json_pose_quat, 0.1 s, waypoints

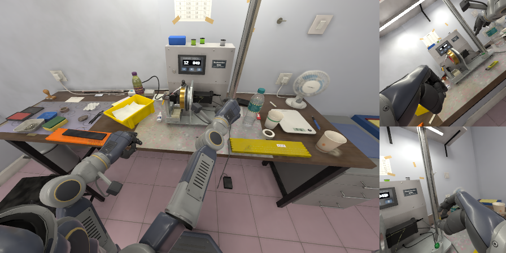R 589 -87 968, 91 8 -41, 32 -77 55, 18, tips 16 30 124, 25 63 126, 7 63 126, -10 42 64, -22 40 58. L 410 236 886, 64 -18 -74, -72 19 -67, 0, tips 21 -44 80, 18 -48 125, 6 -44 75, -10 -40 66, -22 -39 60. Base. Head 6 43. Camera 114 9 1271, 73 7 -68, 10 -100 0
{"right": {"position": [0.589, -0.087, 0.968], "rotation": [0.152, 0.784, 0.304, 0.520], "gripper": 0.018, "thumb": [0.016, 0.030, 0.124], "index": [0.025, 0.063, 0.126], "middle": [0.007, 0.063, 0.126], "ring": [-0.010, 0.042, 0.064], "little": [-0.022, 0.040, 0.058]}, "left": {"position": [0.410, 0.236, 0.886], "rotation": [0.217, -0.568, 0.741, -0.284], "gripper": 0.000, "thumb": [0.021, -0.044, 0.080], "index": [0.018, -0.048, 0.125], "middle": [0.006, -0.044, 0.075], "ring": [-0.010, -0.040, 0.066], "little": [-0.022, -0.039, 0.060]}, "base": [0.000, 0.000, 0.000], "head": [0.097, 0.749]}

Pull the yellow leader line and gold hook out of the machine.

{"right": {"position": [0.614, -0.066, 0.965], "rotation": [0.167, 0.726, 0.435, 0.506], "gripper": 0.021, "thumb": [0.016, 0.028, 0.124], "index": [0.025, 0.064, 0.127], "middle": [0.006, 0.065, 0.126], "ring": [-0.010, 0.040, 0.065], "little": [-0.021, 0.039, 0.060]}, "left": {"position": [0.410, 0.236, 0.887], "rotation": [0.218, -0.565, 0.742, -0.288], "index": [0.017, -0.048, 0.124], "middle": [0.006, -0.043, 0.075]}, "head": [0.084, 0.748]}
